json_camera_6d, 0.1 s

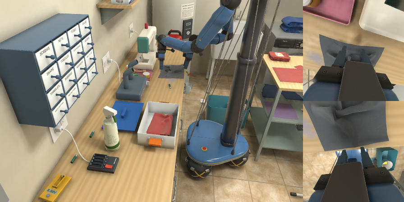R 271 -280 1919, -20 81 56, 8 -55 83, 43. L 80 -278 1933, 0 83 55, 7 -55 83, 44. Base. Camera 884, 0 -83 -55
{"right": {"position": [0.271, -0.280, 1.919], "rotation": [-0.976, -0.213, -0.043, 0.084, -0.553, 0.829], "gripper": 0.043}, "left": {"position": [0.080, -0.278, 1.933], "rotation": [-0.998, -0.034, 0.060, 0.069, -0.552, 0.831], "gripper": 0.044}, "base": [0.000, 0.000, 0.000]}

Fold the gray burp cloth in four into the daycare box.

{"right": {"position": [0.255, -0.259, 1.937], "rotation": [-0.979, -0.189, -0.078, 0.040, -0.554, 0.832], "gripper": 0.043}, "left": {"position": [0.078, -0.258, 1.945], "rotation": [-0.999, -0.020, 0.038, 0.043, -0.553, 0.832], "gripper": 0.044}, "base": [0.000, 0.000, 0.000]}
